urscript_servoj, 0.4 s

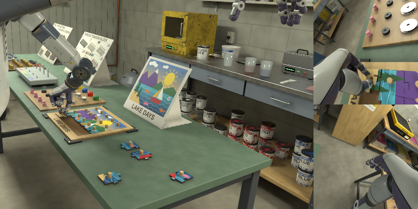R joints 110 17 -82 83 -106 91 -116, 607 -13 469, 0 0 -100, 100 0 0, 96, tips 15 -12 123, 21 106 124, 4 106 125, -13 107 122, -28 104 102. L joints 45 93 -91 87 -111 75 -29, 214 694 29, 0 2 -100, 82 -58 -2, 1, tips 15 -35 124, 16 -57 126, 7 -44 66, -10 -42 58, -22 -40 53. Torso joints 791. Camera 247 -568 478, 27 91 -31, 96 -26 7
servoj([1.9251, 0.3049, -1.4232, 1.4494, -1.8526, 1.5927, -2.0208]) # right
rq_move(0) # right
set_thumb([0.015, -0.012, 0.123]) # right
set_index([0.021, 0.106, 0.124]) # right
set_middle([0.004, 0.106, 0.125]) # right
set_ring([-0.013, 0.107, 0.122]) # right
set_little([-0.028, 0.104, 0.102]) # right
servoj([0.7930, 1.6243, -1.5937, 1.5267, -1.9333, 1.3118, -0.5063]) # left
rq_move(253) # left
set_thumb([0.015, -0.035, 0.124]) # left
set_index([0.016, -0.057, 0.126]) # left
set_middle([0.007, -0.044, 0.066]) # left
set_ring([-0.010, -0.042, 0.058]) # left
set_little([-0.022, -0.040, 0.053]) # left
set_torso([0.791])

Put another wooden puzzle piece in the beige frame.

servoj([0.7874, 1.6147, -1.5975, 1.5164, -1.9334, 1.3028, -0.5033]) # left
rq_move(255) # left
set_thumb([0.015, -0.037, 0.124]) # left
set_index([0.016, -0.055, 0.126]) # left
